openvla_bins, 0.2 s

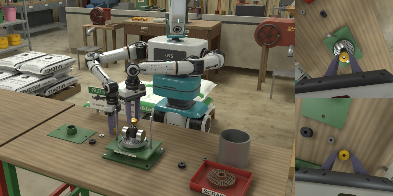R -193 182 1876, 1 93 37, 28 -36 89, 58. L -69 106 1588, 0 93 37, -76 24 -61, 38. Base. Camera 879, -1 -93 -37

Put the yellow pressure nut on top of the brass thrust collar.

128 130 129 128 128 128 115 128 137 132 128 128 128 56 128 128 128
